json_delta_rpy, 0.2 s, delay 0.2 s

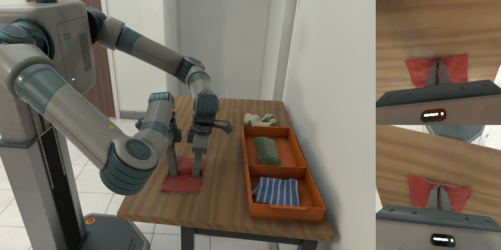R 446 -68 17, 12 0 -99, -3 100 0, 7. L 524 -64 16, -12 0 -99, 3 -100 0, 6. Base. Camera 615 -899 625, -12 88 -45, 99 14 -1

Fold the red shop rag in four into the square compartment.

{"right": {"position": {"x": -0.6, "y": 0.1, "z": 9.9}, "rotation": {"roll": -0.1, "pitch": 0.3, "yaw": -0.5}, "grip": 0.03}, "left": {"position": {"x": 0.1, "y": 0.0, "z": 10.9}, "rotation": {"roll": 0.0, "pitch": 0.3, "yaw": 0.0}, "grip": 0.06}}
